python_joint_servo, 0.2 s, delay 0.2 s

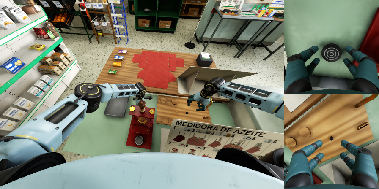R joints 70 74 -98 103 -102 65 -18, 415 -373 136, 0 0 -100, -65 -76 0, 44, tips 18 -30 131, 19 30 131, -19 30 131, -19 -30 131. L joints 67 -1 -116 50 -93 57 -123, 480 6 25, 0 0 -100, -100 0 0, 66, tips 19 41 131, 19 -41 131, -19 -41 131, -19 41 131. Torso joints 803. Base. Camera 124 -4 730, 55 -1 -84, -2 -100 0
right.servo_j([1.227, 1.289, -1.714, 1.789, -1.785, 1.133, -0.311])
right.gripper.move(0.044)
right.move_thumb(0.018, -0.030, 0.131)
right.move_index(0.019, 0.030, 0.131)
right.move_middle(-0.019, 0.030, 0.131)
right.move_ring(-0.019, -0.030, 0.131)
left.servo_j([1.177, -0.023, -2.021, 0.872, -1.621, 0.993, -2.142])
left.gripper.move(0.066)
left.move_thumb(0.019, 0.041, 0.131)
left.move_index(0.019, -0.041, 0.131)
left.move_middle(-0.019, -0.041, 0.131)
left.move_ring(-0.019, 0.041, 0.131)
torso.move(0.803)
base.move(0.000, 0.000, 0.000)

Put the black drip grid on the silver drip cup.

right.move_index(0.019, 0.030, 0.132)
left.servo_j([1.148, -0.044, -2.022, 0.819, -1.622, 0.979, -2.166])
